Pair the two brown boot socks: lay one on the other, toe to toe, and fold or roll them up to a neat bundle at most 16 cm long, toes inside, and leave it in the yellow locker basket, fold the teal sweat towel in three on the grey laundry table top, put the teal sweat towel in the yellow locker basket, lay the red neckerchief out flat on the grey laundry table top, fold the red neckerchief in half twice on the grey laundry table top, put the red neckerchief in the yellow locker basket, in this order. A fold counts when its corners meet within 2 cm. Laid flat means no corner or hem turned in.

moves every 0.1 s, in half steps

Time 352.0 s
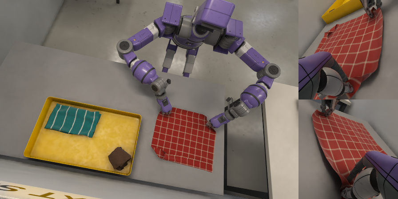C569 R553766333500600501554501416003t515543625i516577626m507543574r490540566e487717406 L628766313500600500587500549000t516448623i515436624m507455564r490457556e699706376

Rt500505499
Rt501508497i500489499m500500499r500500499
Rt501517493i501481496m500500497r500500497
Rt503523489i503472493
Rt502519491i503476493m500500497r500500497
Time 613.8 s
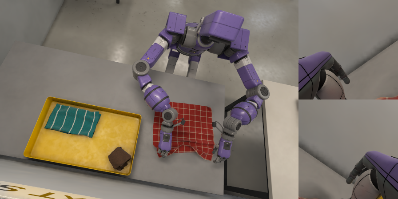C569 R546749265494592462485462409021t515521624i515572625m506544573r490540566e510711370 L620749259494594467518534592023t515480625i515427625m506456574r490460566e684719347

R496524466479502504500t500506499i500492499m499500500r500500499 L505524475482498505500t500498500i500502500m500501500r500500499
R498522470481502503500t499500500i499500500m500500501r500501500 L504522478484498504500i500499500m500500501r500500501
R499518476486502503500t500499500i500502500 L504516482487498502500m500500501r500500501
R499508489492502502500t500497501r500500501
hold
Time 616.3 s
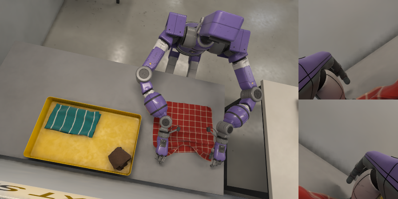C569 R544763258492586450485450415019t515524624i515573625m506544575r490540566e516723368 L620763254492590457515544588019t515477624i515428625m506457574r490460566e682729349

R490504489498500501500t499494501 L503504483497500499500t500504501
R485506483496502502500 L503506476496500500500t500504501
R484508481496502502500 L504506473496500500500
R484508481496500502500t499495501 L505506470496500500500t500504501
R481508480495500503500t499494501 L507508470496500500500
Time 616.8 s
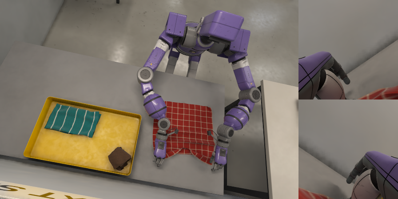C569 R541763254491585448486447416020t515523624i515573625m506544575r490540566e517723367 L621763248492588453515547587020t515478624i515428625m506457574r490460566e679729348

R481508480495500503500 L507508470496500500500t500504501
R481510480496500500500 L507508470494500501500e485498492
R481510480496500500500 L506508468t499505500
R481510480495502503500 L505510470496500500500t499505500
R483510480495502503500t499493500 L505510470496500500500t499506500
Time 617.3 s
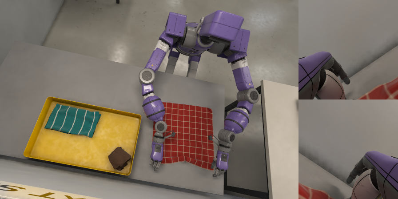C569 R537762249490582444486443419021t515523624i515573625m506544575r490540566e520724366 L622763240491586450515551585020t515477624i515428625m506457574r490460566e675728346

R483510480496500502500 L506510472496500500500t499506501
R486512485496500502500t498493501 L506510477496500500500
hold
L502510495
R496510497t499492501 Lt499507501
Rt499491501
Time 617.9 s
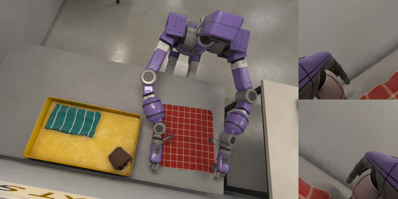C569 R535762247490581442486441420020t515523624i515573625m506544575r490540566e523725365 L623763237491585448515553584021t515478624i515428625m506457574r490460566e672728345

R496498497 L503498496
R496478497 L503478496
R505456511504500498500t499492500e474464506 L504454516502502499500t499506501
R521440537508496498500t500501500 L507440550508510498500t500498500
R531448561514494497500t501506499 L513448583514518497500t501495499
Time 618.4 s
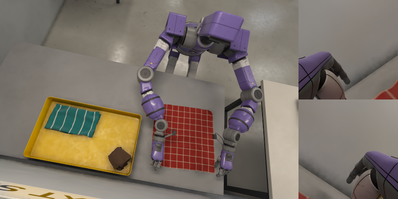C569 R537753251491583445487444418028t514516625i515573625m506544575r490540566e517719366 L624753244489587452519550585026t514483625i515428625m506457574r490460566e678724346

R540470574521492496500 L515468605518526495500e595458537
R544484578523492497500 L516484615521528494500e592458545
R545488580523492497500 L517490617521528494500t500499500e579464545
R547488584523492497500 L516490620522528491500e572468549
R545488580523492497500t500501500 L514488616521528492500e559470546
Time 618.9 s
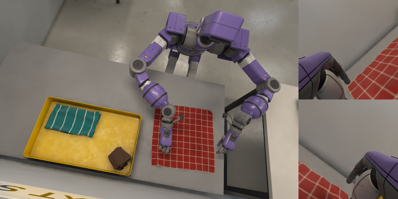C569 R549749273497592461491461408023t515520624i515573625m506544575r490540566e506711373 L628749274486594470542533584022t515479624i515428625m506457574r490460566e701715357

R545488580524492499500 L514488616521528492500e553472547
R546488582524492499500 L514488621521528489500e549472549
R546488582524492499500 L514488621521528487500e540476545
R544488578522492500500 L513490614519526488500e535480543
R540490570520492499500 L510492600517524489500
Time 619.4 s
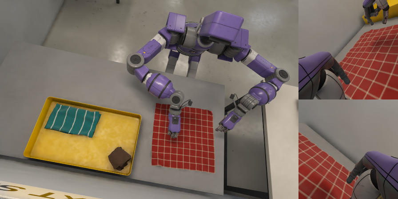C569 R561746295499598480498480402022t515521624i515573625m506544575r490540566e502705376 L632746306491599488564515575021t515479624i515428625m506457574r490460566e713709370

R532490554515494499500 L508494579513518491500
R518494531511498499500e502484499 L507496548508512494500
R509498513 L504498521
hold
R500502500
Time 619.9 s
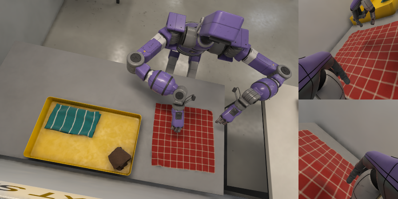C569 R565745301500599486499486401022t515521624i515573625m506544575r490540566e502702376 L633745315494600493570509571021t515479624i515428625m506457574r490460566e717707375

hold
B496500500
B483500500
B468501500
B458501500
